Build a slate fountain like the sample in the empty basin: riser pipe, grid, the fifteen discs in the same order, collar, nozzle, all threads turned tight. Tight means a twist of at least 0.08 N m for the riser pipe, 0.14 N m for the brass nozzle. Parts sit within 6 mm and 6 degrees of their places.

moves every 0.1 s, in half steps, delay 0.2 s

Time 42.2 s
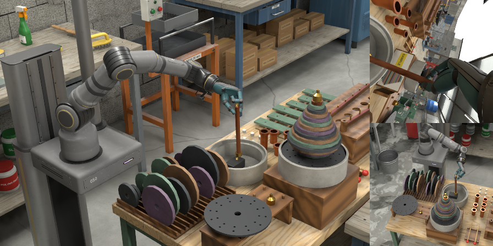C528 R536717668523549416597487519004t517527604i517548606m506538552e444667653

R500498496495500508500
hold
hold
hold
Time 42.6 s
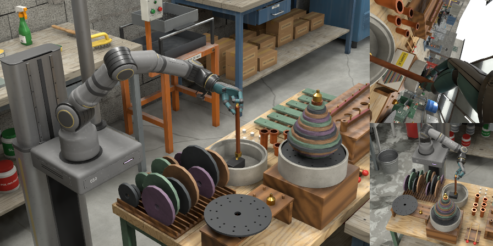C528 R537717668522548415598490519004t517527604i517548606m506538552e444667654

hold
hold
R494500499
R494502499
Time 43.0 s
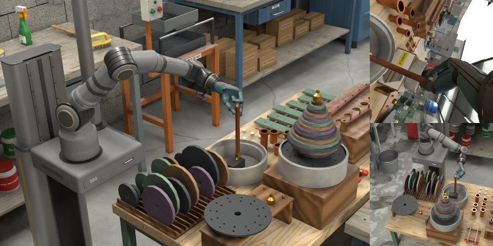C528 R536717668521548415598491519004t517527604i517548606m506538552e444667654

R494506499
R498508500
R498510498
R498508498
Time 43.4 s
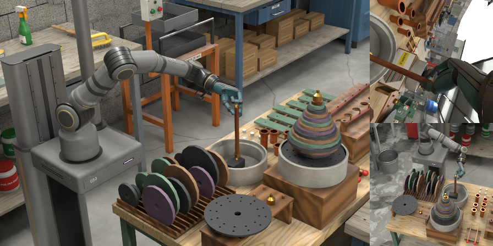C528 R536718668521548415598491519004t517527604i517548606m506538552e444667654

R498498498
R500496498
Rt504519493i500481491
hold
